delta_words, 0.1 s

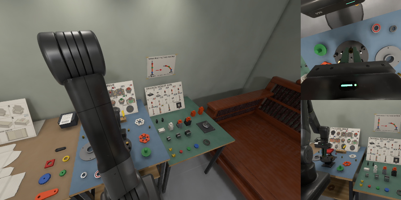R -185 619 380, 3 98 -20, -99 -1 -17, 13. Base. Camera 740, 0 58 81, 100 0 0

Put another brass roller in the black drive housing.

R right 1 down 3 near 1 close 13 B500500500
